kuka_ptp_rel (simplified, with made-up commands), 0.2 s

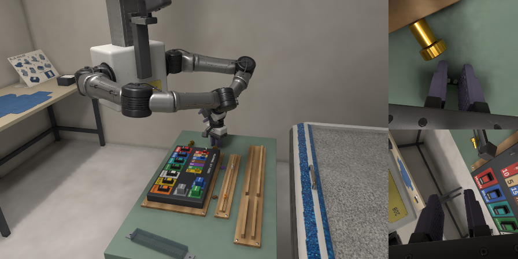R joints 93 8 -100 80 -35 89 -21, 418 68 221, -76 17 -63, 64 3 -77, 30. L joints 83 49 -118 127 -115 67 -8, 360 210 2, 0 0 -100, -100 4 0, 18. Torso joints 363. Base. Camera 1185 -757 705, -64 63 -44, 71 70 -2

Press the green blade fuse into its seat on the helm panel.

R: PTP_REL {A1 -0.43, A2 -0.78, A3 -0.04, A4 -2.59, A5 -0.28, A6 1.34, A7 -1.12}
R: GRIP(34.6)
L: PTP_REL {A1 0.74, A2 0.39, A3 0.37, A4 0.64, A5 0.82, A6 0.59, A7 -0.19}
L: GRIP(0.0)
